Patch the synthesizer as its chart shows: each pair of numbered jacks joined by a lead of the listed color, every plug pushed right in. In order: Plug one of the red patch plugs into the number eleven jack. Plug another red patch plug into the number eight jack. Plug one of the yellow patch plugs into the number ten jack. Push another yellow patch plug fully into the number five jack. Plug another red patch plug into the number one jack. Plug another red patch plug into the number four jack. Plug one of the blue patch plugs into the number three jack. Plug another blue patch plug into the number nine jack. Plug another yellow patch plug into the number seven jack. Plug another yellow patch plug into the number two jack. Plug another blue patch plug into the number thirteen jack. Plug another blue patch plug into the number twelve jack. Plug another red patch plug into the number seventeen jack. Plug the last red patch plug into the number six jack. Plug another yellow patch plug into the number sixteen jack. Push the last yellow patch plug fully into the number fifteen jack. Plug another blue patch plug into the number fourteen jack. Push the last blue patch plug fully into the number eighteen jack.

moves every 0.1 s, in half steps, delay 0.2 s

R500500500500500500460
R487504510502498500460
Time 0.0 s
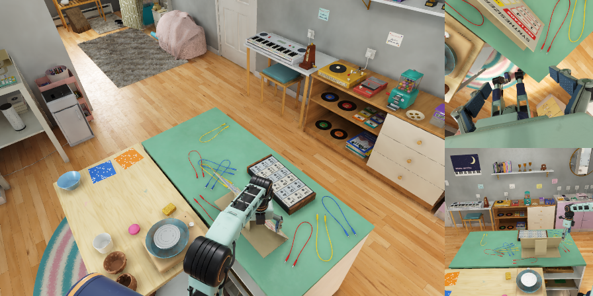C543 R519757404500600500600500501138e480661329

R467508526504494501460
R447514543506490501460
R433520559510488501460
R426524566512486500460
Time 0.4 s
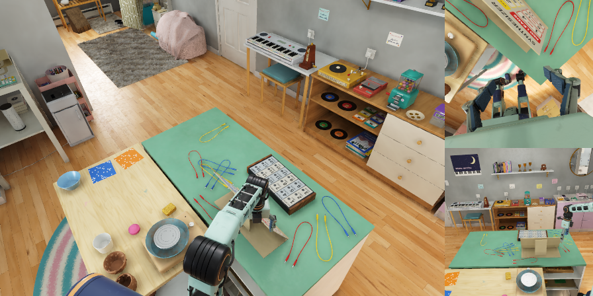C543 R515758408500600502600500504112e480661330

R426526568512486502460
R428530570512486502460
R429534572512486502465
R433536573513486504500
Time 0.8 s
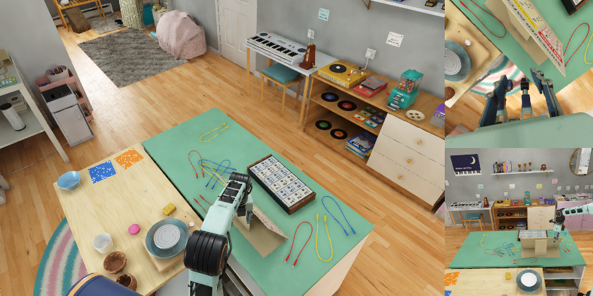C543 R498765424499599511599500516047e479663337

R435540575513486504500
R439542574513486504500
R441546576515486504500
R446546578515486504500
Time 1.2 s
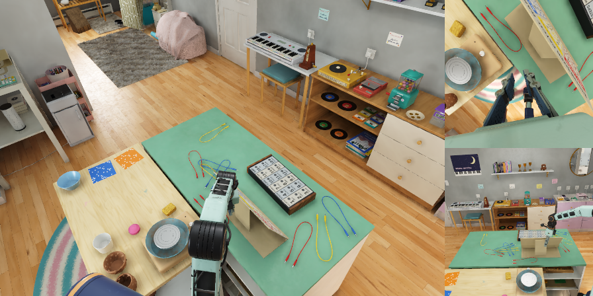C543 R484773441495598519596500526026e479667348

R446548580513484504500
R446550578513484504500
R446552578513486506500
R448550577513486506500
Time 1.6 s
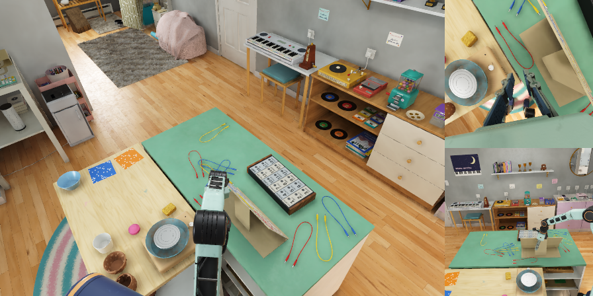C543 R474782456490596525593500536026e479673358

R448550577513486506500
R449552575513486506500
R449554573513486506500
R449556573513486506500
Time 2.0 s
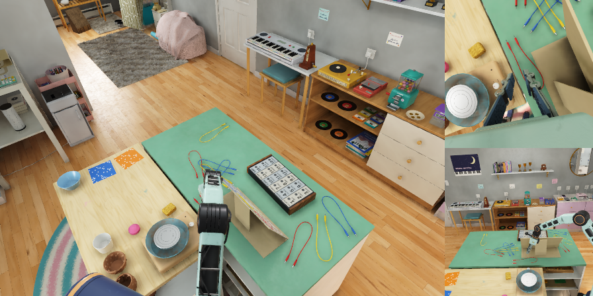C543 R462794473483593532589501545026e480684372

R447556573513486506500
R452552569513486506500
R459548560511488507500
R468538549509490505500
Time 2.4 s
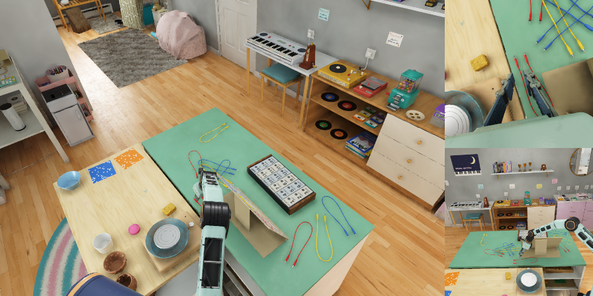C543 R451806488476590537584500555026e479699385

R475528538506492503500
R485516524504496503500
R495508511
hold
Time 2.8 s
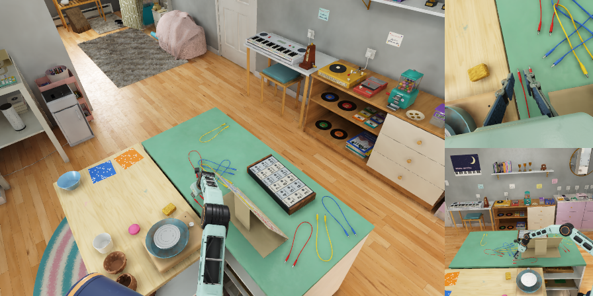C543 R444814499470587539579500561026e478715393

R500498500502500500500
hold
hold
R500512498504500503500
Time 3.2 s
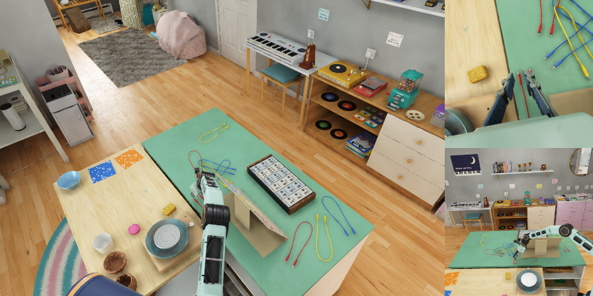C543 R444814499470587540579500561026e479715393

R497530494511498509500
R499542490514498512500
R499544492516500514500
R499542494514500512500
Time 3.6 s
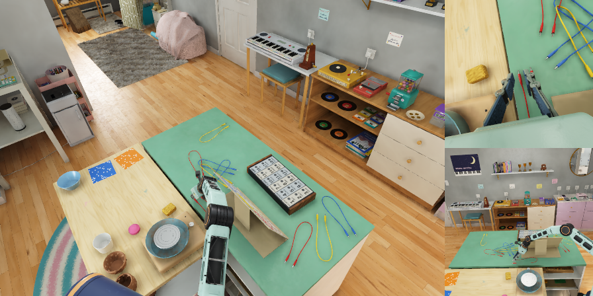C543 R444818498466583544579500561026e482715393

R500532498509500507500
R500522498
hold
hold
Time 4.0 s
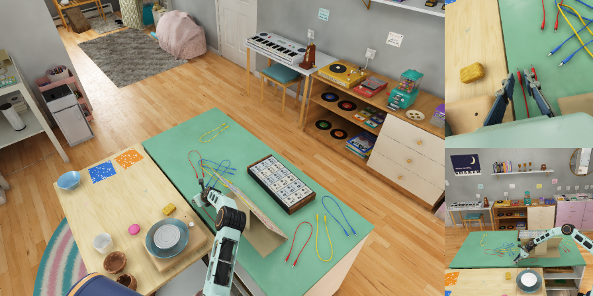C543 R444826497461577551579500561026e492721393

hold
R500502500
R500506500
hold
hold
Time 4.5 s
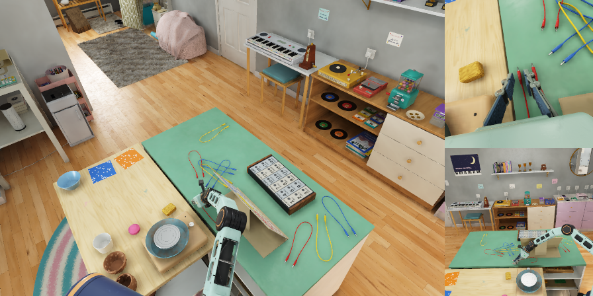C543 R444827497461577551579500561026e492722393

hold
R500502500
R500504500
R500504500
hold
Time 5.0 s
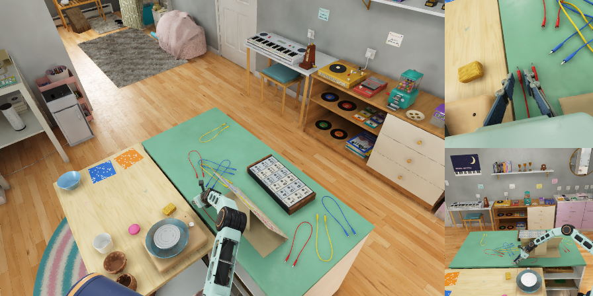C543 R444828497461577551579500561026e492722394

hold
R500506500
R500508500
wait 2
R497506504
R493504509
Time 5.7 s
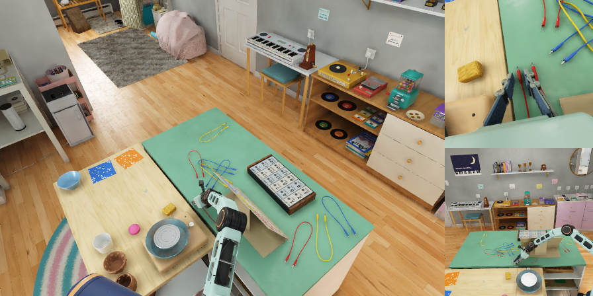C543 R444828497461576551579500561026e492723394

hold
hold
hold
R498504500500500502490
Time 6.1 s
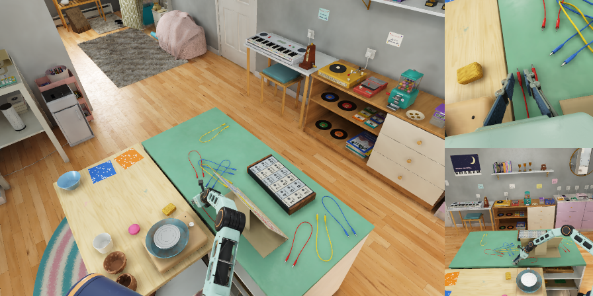C543 R443828498461577551579500561026e491723394

R498504500500500502490
R498504500500498500474
hold
R498502500498500500500
hold
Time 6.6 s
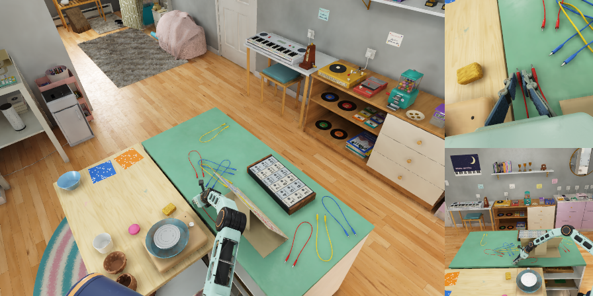C543 R443828498460576551579500562014e492724394

hold
hold
R498498500
R498478498
R500452498
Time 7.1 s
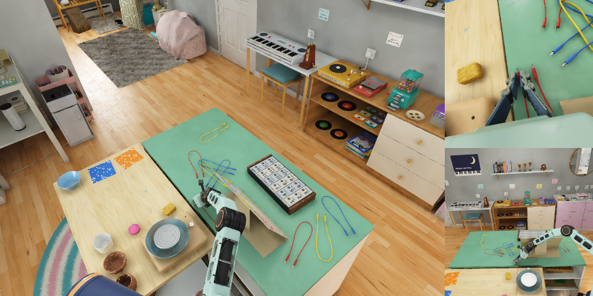C543 R443828498460577550579500562008e492724394

R503422496502504500500
R505406493500506500500
R505394491500506500500
R505392491500506502500
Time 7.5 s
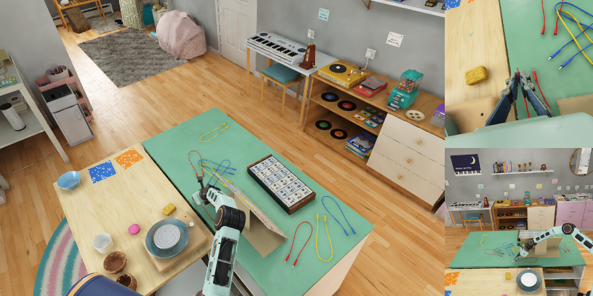C543 R443819497461576551580500561008e491716392

R505396491500508502500
R505392491500508500500
R503392492502508500500
R503394492502508502500
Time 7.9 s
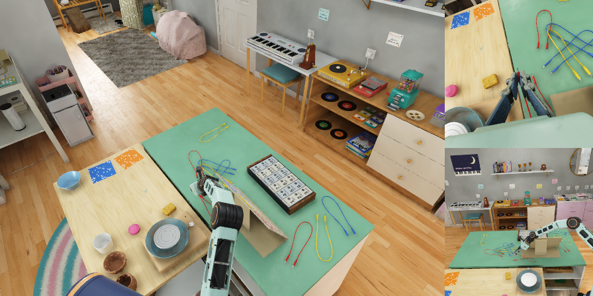C543 R444796496463576554583500556008e489700384

R505394489500508502500
R507394489500508500500
R508392487502508500500
R510394485502508500500
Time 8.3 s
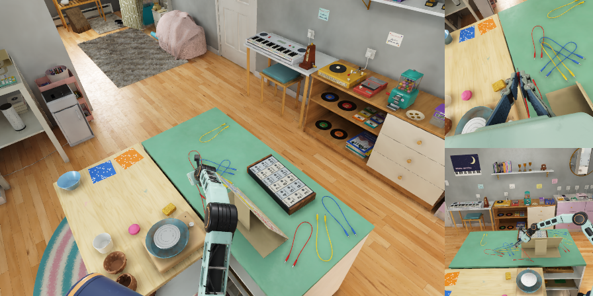C543 R445772493466575557586500551008e485686374

R512394482500508502500
R515398478500508500500
R519398473502508500500
R520398469502508500500
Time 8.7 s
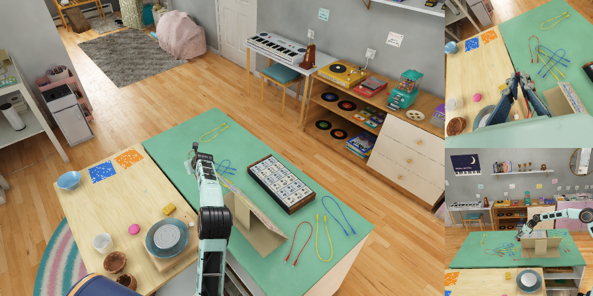C543 R447749490469574560589500545008e481677363

R524400467500508502500
R528406464500508502500
R531406462500508500500
R533408457500508500500
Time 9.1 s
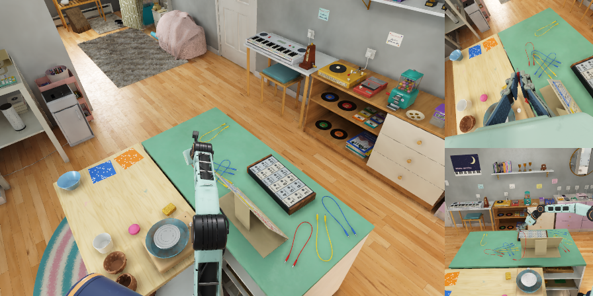C543 R452724482473573563592500539008e478668349

R533410455502508500500
R534410453502508500500
R538412451500508500500
R538414451500508502500
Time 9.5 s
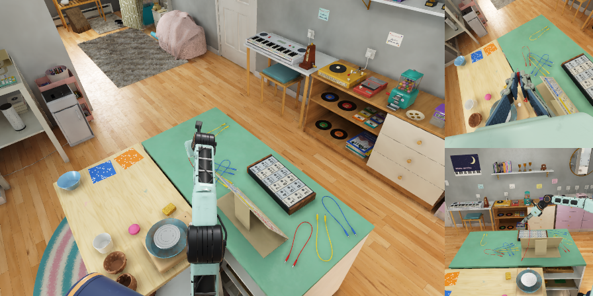C543 R458707474477572565594500534008e477664340

R540412450502508502500
R538416451500508500500
R533424455500506500500
R529432462500506500500
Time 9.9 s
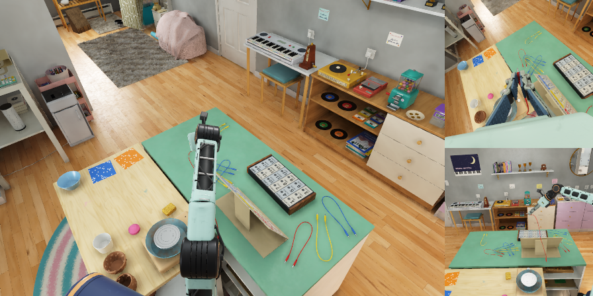C543 R467685461481571568596500527008e475660329

R524446469500504500500
R518462480500504500500
R511480491
hold
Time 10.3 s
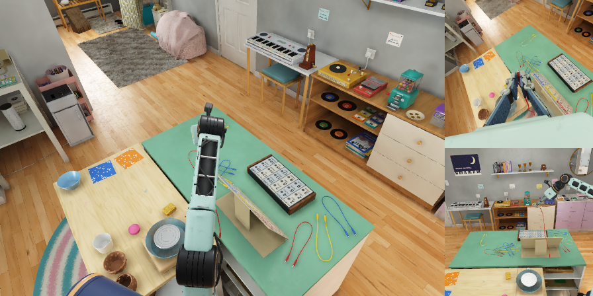C543 R472671453483571569597500523008e474660326

hold
hold
hold
hold
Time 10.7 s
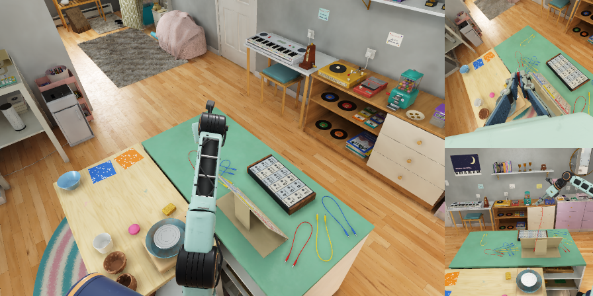C543 R473670452484571569597500522008e474660326

hold
hold
B498499502
B492494509
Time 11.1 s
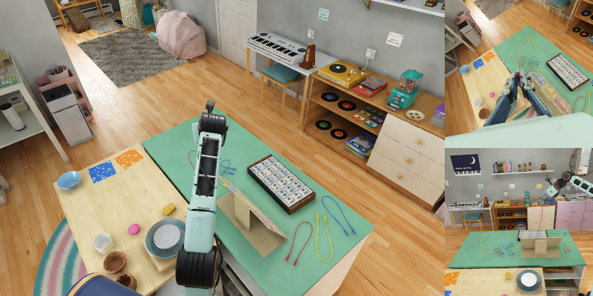C543 R473670452484571569597500522008e474660326

B483487521
B473479533
R501498496502500500500 B465473543
B460469550
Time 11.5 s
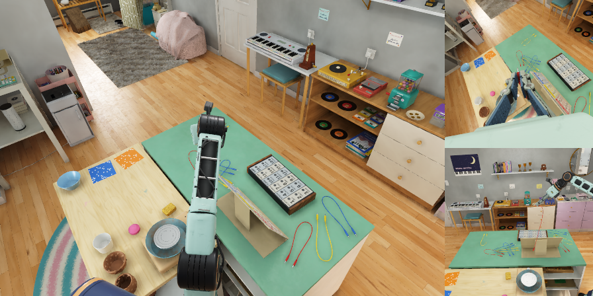C543 R471670449482571568597500525008e476660323

B458466554
B457465555
B457466554
B462470548
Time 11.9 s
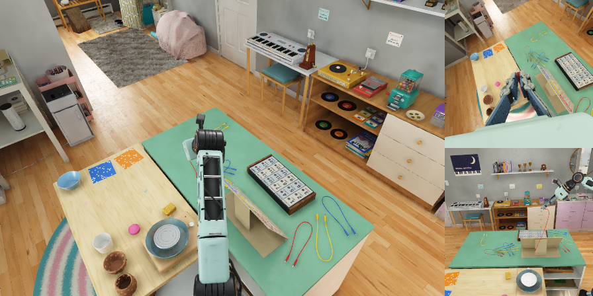C543 R464670431473571565592500539008e487660307

B468474541
B477482529
B486490518
hold
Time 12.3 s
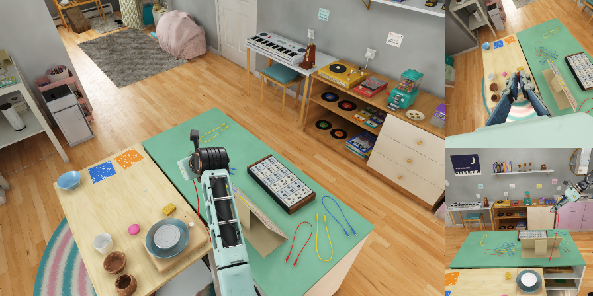C543 R460669412463570561585500552008e500660293

B500499501
B500498500
B498497502
B497496503
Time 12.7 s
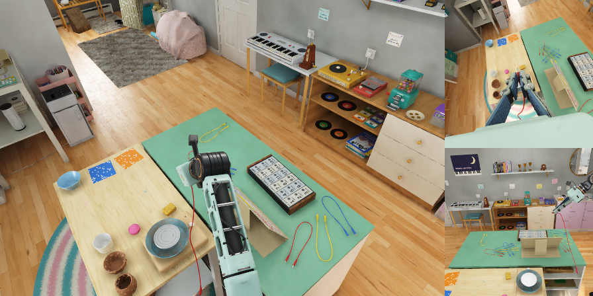C543 R458670409461571559584500555008e504660291

B496494504
B496493505
B495492506
B495491507
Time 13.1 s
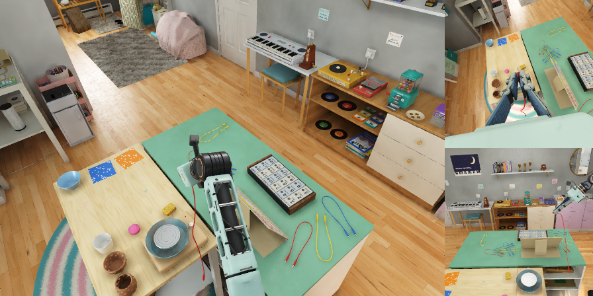C543 R460670408461571559583500556008e506660290

B494490507
B493489508
B492487509
B492486510
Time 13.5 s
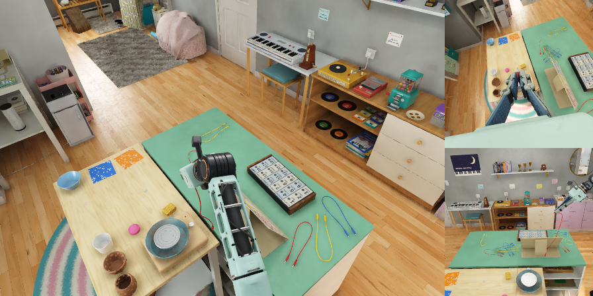C543 R461670407460571558582500557008e509660290

B492485511
B491484512
B490484512
B490483513
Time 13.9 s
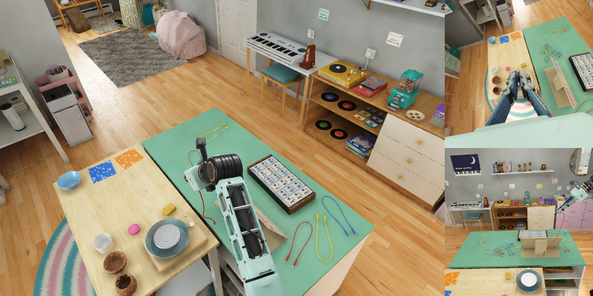C543 R464670404458571557580500560008e515660289

B489481514
B489480514
B488478515
B487477516
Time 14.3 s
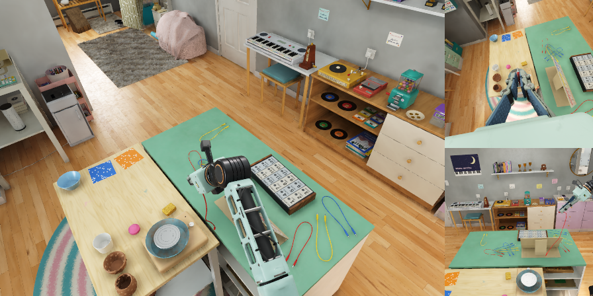C543 R468670401455571555578500563008e526660288

B487477517
B486476518
B486475518
B485474519
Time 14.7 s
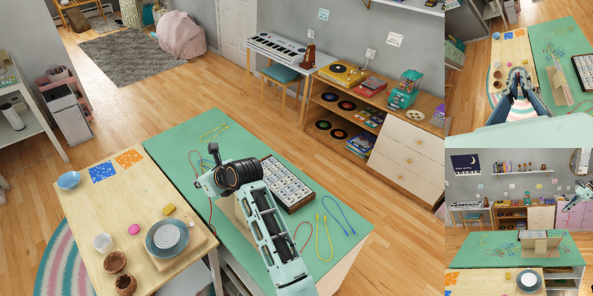C543 R472670397453571553575500566008e533660287

B484473520
B484472520
B484471521
B483470522
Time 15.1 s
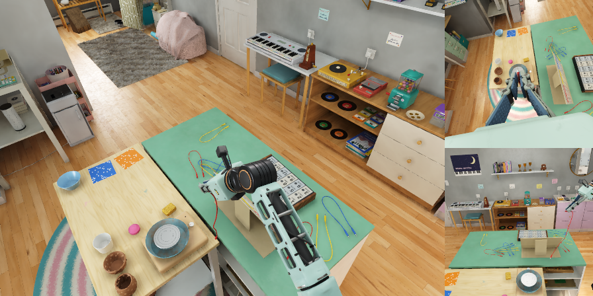C543 R478670393450571550570500571008e548660287

B482469522
B482469522
B482468523
B482467524
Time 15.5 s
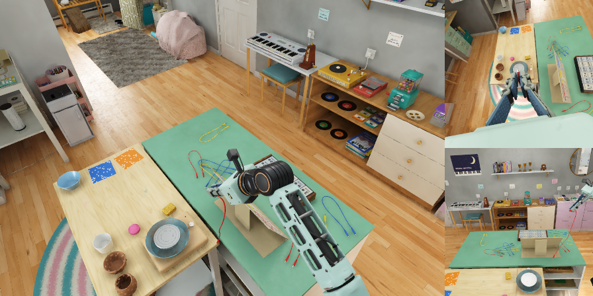C543 R484670389447571547566500575008e559660287

B481466525
B481466525
B480465525
B480463526
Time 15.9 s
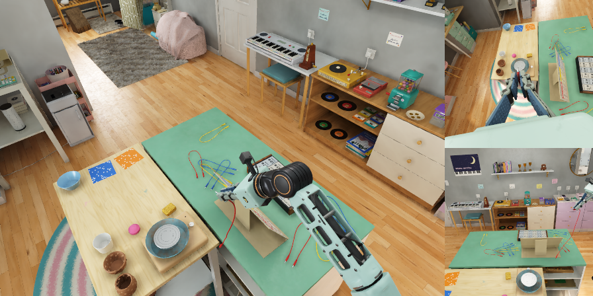C543 R492670385444571543561500580008e573660289

B480463527
B479463527
B479463527
B478461528
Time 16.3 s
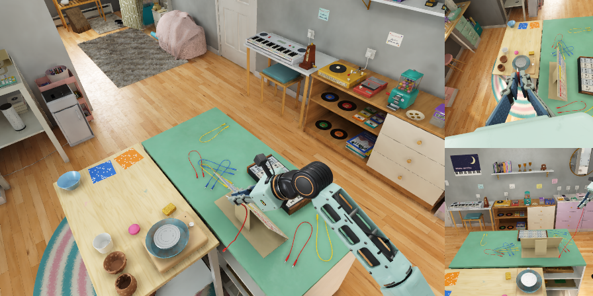C543 R500670382440571538554500584008e589660292

B478461528
B478461528
B478460529
B478460529
